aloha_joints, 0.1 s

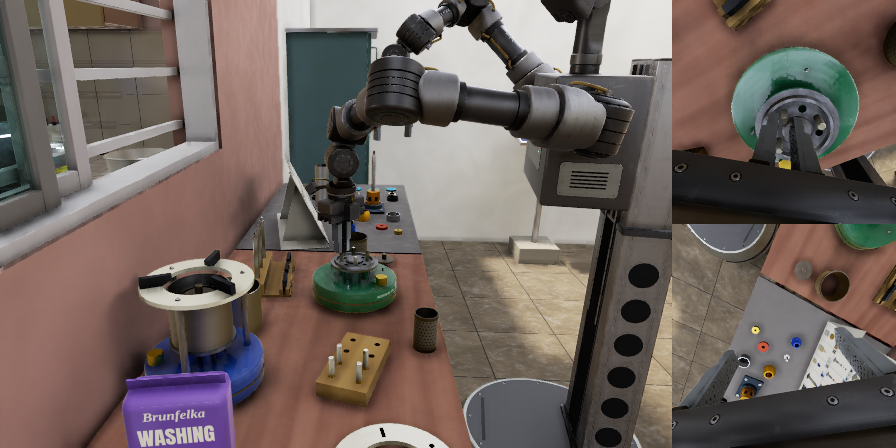R joints 140 11 -131 104 -50 41 -142, 500 -133 353, 0 0 -100, 62 78 0, 110. L joints 102 23 -118 90 -67 11 -53, 565 207 130, 0 0 -100, -51 -86 1, 14. Torso joints 661. Base. Camera 299 1251 542, 24 -92 -31, -97 -26 0
[1.779, 0.395, -2.051, 1.575, -1.169, 0.197, -0.933, 0.13, 2.450, 0.191, -2.292, 1.819, -0.867, 0.712, -2.477, 1.00, 0.661, 0.000, 0.000, 0.000]

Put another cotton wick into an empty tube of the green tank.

[1.811, 0.482, -2.058, 1.636, -1.181, 0.194, -0.975, 0.13, 2.449, 0.188, -2.291, 1.819, -0.867, 0.712, -2.474, 1.00, 0.661, 0.000, 0.000, 0.000]
